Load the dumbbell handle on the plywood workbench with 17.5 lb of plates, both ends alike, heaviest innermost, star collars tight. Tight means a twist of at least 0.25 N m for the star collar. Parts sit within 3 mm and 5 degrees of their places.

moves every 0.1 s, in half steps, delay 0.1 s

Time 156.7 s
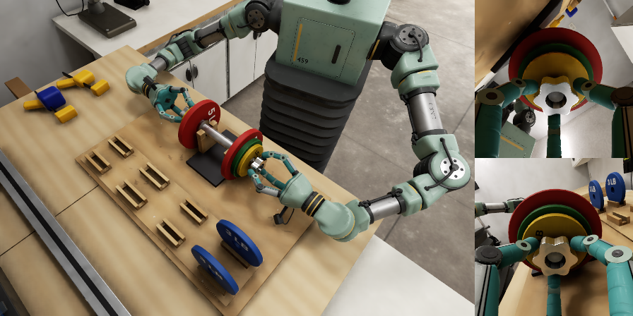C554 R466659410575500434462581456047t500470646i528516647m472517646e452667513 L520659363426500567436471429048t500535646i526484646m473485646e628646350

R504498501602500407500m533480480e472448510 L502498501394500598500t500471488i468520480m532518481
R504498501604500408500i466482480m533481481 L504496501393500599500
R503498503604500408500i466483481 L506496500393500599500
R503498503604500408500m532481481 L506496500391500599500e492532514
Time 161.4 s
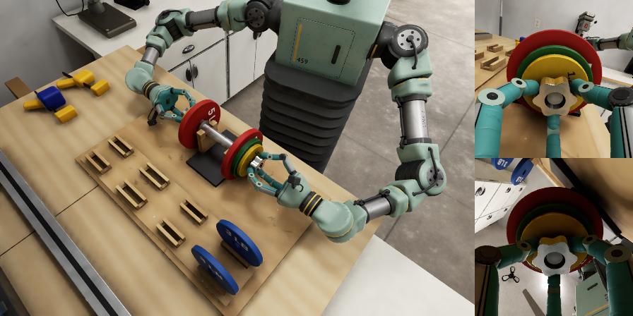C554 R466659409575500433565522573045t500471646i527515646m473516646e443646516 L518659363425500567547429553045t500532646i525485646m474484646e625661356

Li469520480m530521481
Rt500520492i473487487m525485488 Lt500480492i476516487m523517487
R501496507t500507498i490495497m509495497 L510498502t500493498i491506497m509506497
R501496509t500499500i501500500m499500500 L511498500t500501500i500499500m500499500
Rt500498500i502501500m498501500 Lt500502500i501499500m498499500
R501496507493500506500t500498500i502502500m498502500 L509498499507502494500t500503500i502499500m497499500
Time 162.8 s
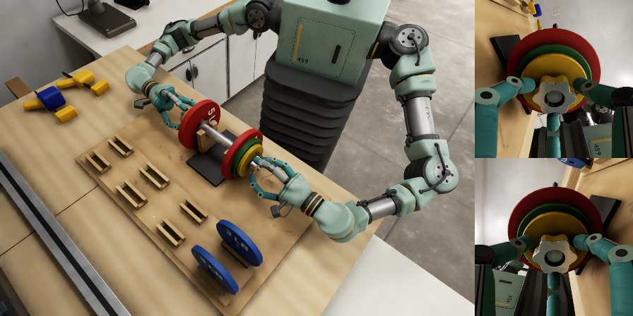C554 R466659410575500434501600500057t500463646i532518646m468519646e449660515 L519659363425500567469412465056t500536647i531482646m469481646e627652353

R504496501391500599500 L503498503602500407500t500501500i502499501m498500500
R504498500398500593500t500503500i496498500m503498500 L504496501598500412500t500496500i497502500m503502500e493464486
R507498499429500564500t500509500 L501496503568500439500
R507496499463500533500t500504500 L500496504534500468500t500495500i496503500m504502500
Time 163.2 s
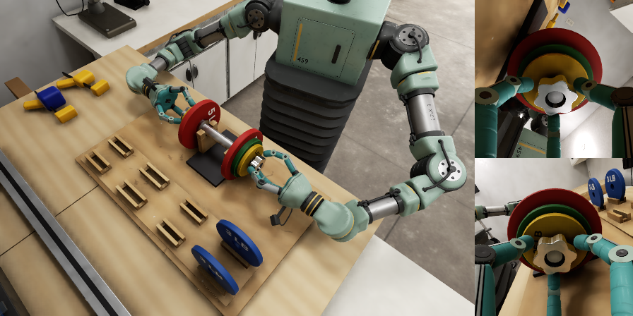C554 R466659410575500433455573449055t500464646i531518646m469518646e452667513 L519659363426500567438464431055t500535646i531482646m469482646e627648351

R506496500t500504500i496498500m503498500 Lt500501500i496502500m504502500
R504498500504500495500t500498500i499499500m499500500 L503498503494500504500i497502500m504502500
R504498500537500467500t500510497i488493496m512493496 L503498503466500532500i496502500m499500500
R504496501574500435500t500521492i475486488m525486489 L502498501432500563500t500493498i494504498m507504498
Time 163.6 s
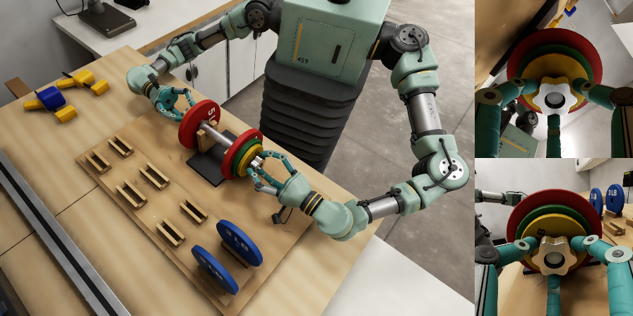C554 R466659410575500433450566444050t500468646i529516647m470517646e453669512 L519659363426501567436473429050t500535647i528484646m472484647e627646350

R504496501599500410500t500529487i466482480m533481481 L502498501407500586500t500481494i481511491m520511491
R504498501608500403500t500527488m532481482e471448512 L502496501398500593500t500472489i470518483m531518483e493534512
R503498503608500403500m531480482 L504496501397500595500t500471488i468520480m533519480
R503498503608500403500i466483481 L504496501397500595500t500473488
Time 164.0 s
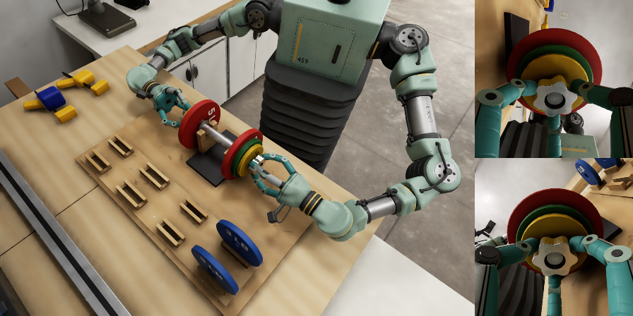C554 R466659409575500433495600494045t500471646i528514646m473517645e450663514 L518660363426501567464416460045t500532646i525484646m474485646e627652352

R503498503608500403500 L506496502397500595500
R503498503609500401500 L506496500397500595500
R502496505609500401500 L506496500397500595500i469521481e491524512
R504496506604500408500 L506496500404500589500
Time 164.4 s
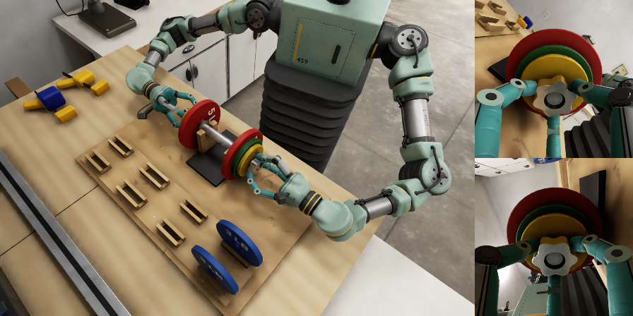C554 R466659409575500433548569554045t500471646i527515646m473516645e446653515 L518660363426500567518404521045t500532646i525483646m474485646e626658355

R504496506571500436500 L508496501432500561500
R504496506537500467500 L508496501466500532500
hold
hold
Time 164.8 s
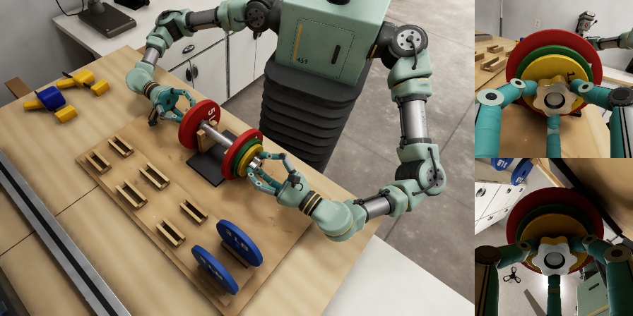C554 R466659409574500433565522573045t500471646i527514646m473516645e443647516 L518659363425500567547430553045t500532646i525484646m474485646e625661356

hold
R501494507t500520492i473488487m524484488 Lt500479492i476517487m525515487
R501496509t500507498i490495497m509494497 L511498500t500493498i491506497m509505497
Rt500499500i501500500m499500500 Lt500501500i501500500m499500500
R501496507493498506500t500498500i502501500m498501500 L511496500507500494500t500502500i501499500m498499500
R502494505463498533500t500498500i502502500m498502500 L509496499538500465500t500503500i502499500m497499500
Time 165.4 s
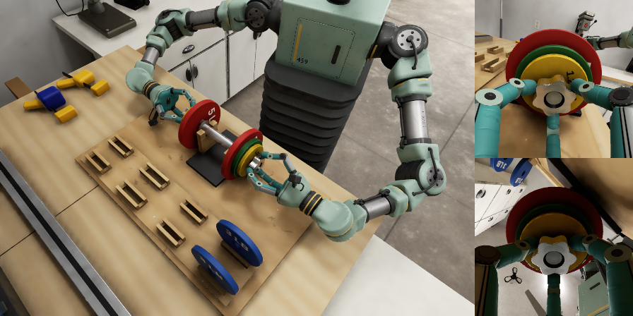C554 R466659409575500433565522573050t500467646i529515646m471516646e443646516 L519660363425500567547429553050t500533646i528482647m473483646e626661357

R503494503429500564500t500498500i502502500m498502500 L506496500572500434500t500503500m497499500
R504496501403500586500t500499499 L504498501599500410500t500501500
R504498501396500594500t500499499i502501500 L502498501606500402500i500500499
R502498501395500596500i501500500e520554489 L502498501609500401500
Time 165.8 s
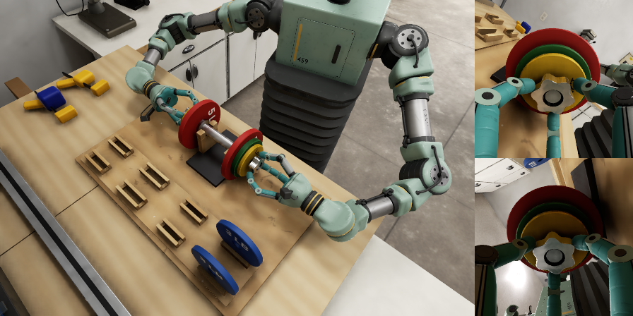C554 R466659410575500434548570554054t500466646i531517646m470518646e445651516 L519659363425500567514402517054t500536646i530481647m471482646e627658355

R502498501396500594500t500499500i501500500 L502496501609500401500e498462484
R504496501396500594500t500498501i500501500m499500500 L503498503608500403500t500501500i502499500m498499500
R504496501396500594500i501501500 L503496503608500403500
R504498501395500596500t500498501 L503498503608500403500t500502500i502500501e495460485
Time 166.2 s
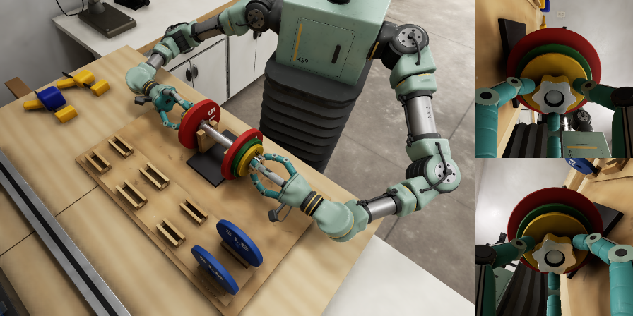C554 R466659410575500434496600495056t500464646i532517646m469518646e449660514 L519659363426500567458422454055t500536646i530481646m470482646e627652353

R504498501401500590500t500503500i496499500m503498500 L504496501602500407500t500497501i498503501m503502501
R506496500430500562500t500505500m503498501 L501498503572500434500m504503500
R507496499i496498500 Lt500496500i496503500
R507496499490500509500t500505500i496498500m503498500 L500498504i496503500m505503500
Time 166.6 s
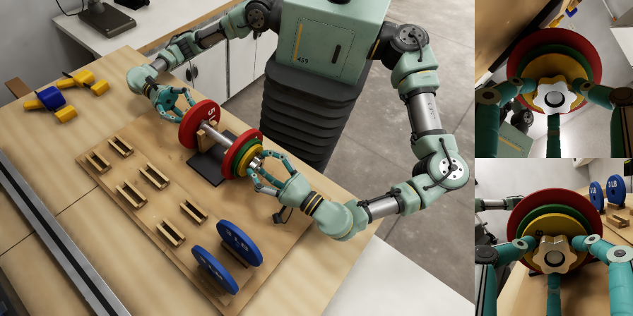C554 R466659410575500434453571448051t500467646i529517646m471517646e453668512 L519659363426500567434484426051t500534647i529483647m471483647e627646350

R504496500504500495500t500505500i501500500m501500500 L500496504494500504500i499500500m501501500
R504496500536500469500t500510497i487493496m514493495 L503496503463500533500t500488496i487507495m514508495
R504498500570500438500t500519492i475485488m526485488 L503498503428500566500t500477492i475514487m526515487
R504498500594500415500t500527487i465480479m535479479 L503498503401500590500t500470487i467520480m534520479
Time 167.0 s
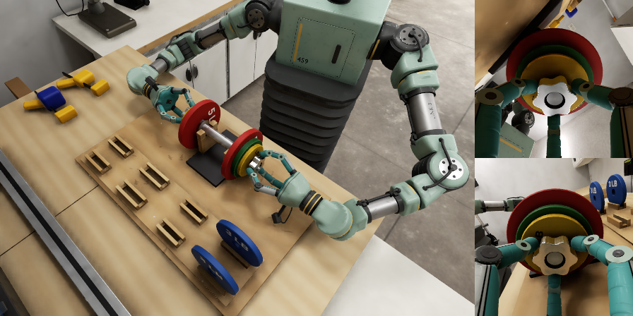C554 R467659409575500434460579455047t500470646i528516646m472517646e453668512 L518659363426500567436472429047t500533646i527484646m473484647e627646350

R504498501603500405500i466482480m533480480 L504498501392500597500m533519480e495538513
R503498503605500404500 L504498501391500599500t500472487
R503498503607500405500i466483481e471442508 L506498502391500599500
R503498503606500407500m532480481 L506498502391502599500
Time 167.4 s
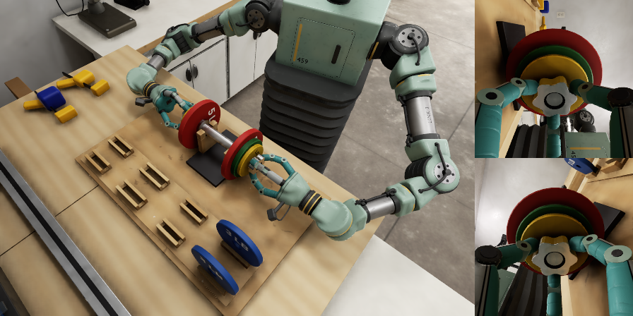C554 R467659409575499434513598513045t500470646i528515646m473516646e449661514 L518659364425500567473409470045t500531646i526485646m474484646e627652353

R503496503604500406500 L506498502391500599500
R503496503604500406500 L506498500391500599500
R502496505599500410500 L508498501397500595500e490528513
R502496505570500438500 L508498501428500566500e491514507
